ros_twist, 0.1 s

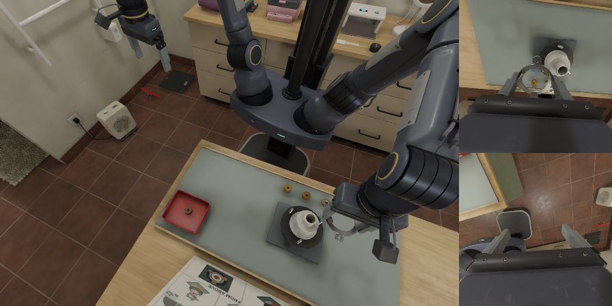R 381 -336 280, 0 0 -100, 0 -100 0, 110. L 479 327 178, 0 0 -100, 19 -98 0, 68. Base. Camera 722 190 662, -43 -32 -84, -57 82 -2

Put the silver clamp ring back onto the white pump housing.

right_twist: {linear: {x: 0.002, y: -0.003, z: -0.001}, angular: {x: 0.00, y: 0.00, z: 0.00}}
right_gripper: {position: 0.110}
left_twist: {linear: {x: 0.084, y: -0.154, z: -0.027}, angular: {x: 0.00, y: 0.00, z: 0.00}}
left_gripper: {position: 0.060}
cmd_vel: {linear: {x: 0.000, y: 0.000}, angular: {z: 0.00}}
